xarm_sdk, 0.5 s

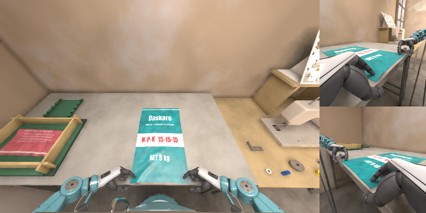R 225 -140 -13, -21 70 -69, 83 50 25, 23, tips 15 22 124, 15 76 126, 6 44 74. L 227 146 -12, -22 -69 -69, -82 51 -25, 23, tips 15 -22 124, 15 -76 126, 6 -44 75. Base. Head 0 46. Camera 134 0 610, 70 0 -72, 0 -100 0
right.set_servo_cartesian([224.9, -140.1, -12.7, 159.9, -43.1, 135.2])
right.set_gripper_position(200)
right.move_thumb(15.2, 22.4, 124.3)
right.move_index(15.3, 76.1, 125.8)
right.move_middle(6.0, 43.8, 73.9)
left.set_servo_cartesian([226.6, 146.2, -12.1, -159.9, -42.9, -135.5])
left.set_gripper_position(203)
left.move_thumb(14.9, -22.1, 124.3)
left.move_index(14.6, -76.0, 126.1)
left.move_middle(6.3, -43.9, 74.6)
base.move(0.0, 0.0, 0.0)
head.move(0.1, 45.9)

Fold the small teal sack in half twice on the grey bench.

right.set_servo_cartesian([216.8, -137.9, -20.1, 146.1, -39.8, 144.8])
right.set_gripper_position(15)
right.move_thumb(15.3, 27.8, 124.3)
right.move_index(15.1, 66.7, 125.3)
right.move_middle(5.9, 43.8, 74.1)
left.set_servo_cartesian([218.4, 144.2, -19.7, -145.9, -39.7, -145.0])
left.set_gripper_position(119)
left.move_thumb(15.0, -28.0, 123.3)
left.move_index(15.6, -66.8, 124.1)
left.move_middle(6.3, -43.5, 74.1)
base.move(0.0, -0.1, 0.0)
head.move(0.3, 45.8)
